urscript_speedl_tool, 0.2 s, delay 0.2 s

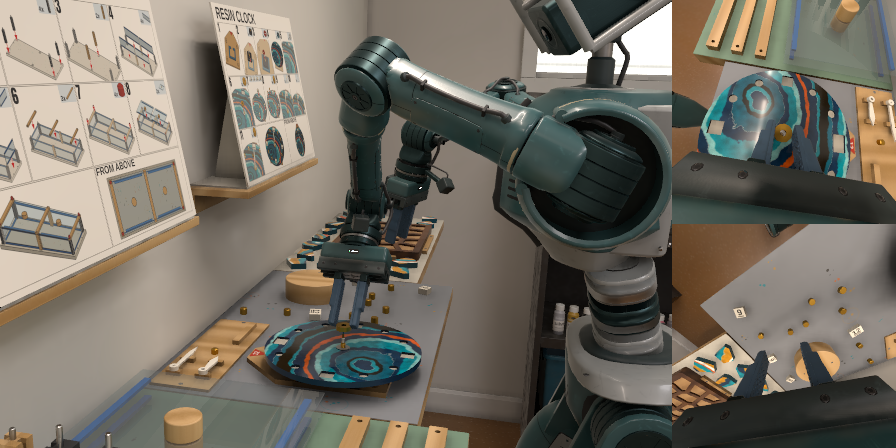R 131 339 1397, -17 98 10, -51 0 -86, 45. L 22 398 1065, -17 80 -58, -95 1 30, 24. Base. Camera 482, 1 22 97, 100 -2 0

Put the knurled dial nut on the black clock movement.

speedl(in_tool([0.000, 0.000, 0.000, 0.00, 0.00, 0.00]), a=5) # right
rq_move(150) # right
speedl(in_tool([-0.016, 0.000, 0.018, 0.00, 0.00, 0.00]), a=5) # left
rq_move(230) # left
set_base([0.000, 0.000, 0.00])
